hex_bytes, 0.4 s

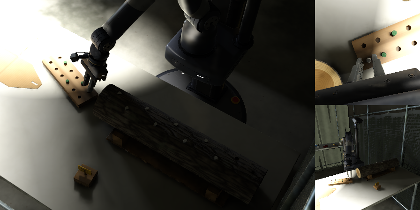R -195 1458 1107, -29 94 -19, -54 0 84, 24. Base. Camera 1519, 4 82 58, 100 -5 0

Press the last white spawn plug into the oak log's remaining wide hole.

7C08038C3800800800C82800800800
